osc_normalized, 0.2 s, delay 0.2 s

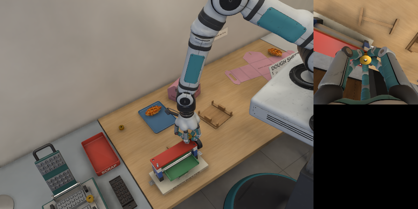R 397 277 904, 0 0 -100, -66 -75 0, 24, tips 0 -20 147, 19 -6 146, 11 16 146, -13 16 146, -20 -7 147. Base. Camera -137 824 1846, 58 -44 -69, -69 -71 -13

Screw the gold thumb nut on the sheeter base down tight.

[0.002, -0.002, 0.001, 0.000, 0.001, 0.235, 0.65, 0.000, -0.016, -0.004, 0.017, -0.008, 0.000, 0.011, 0.014, -0.001, -0.008, 0.015, -0.001, -0.017, -0.007, 0.000, 0.000, 0.000, 0.000]
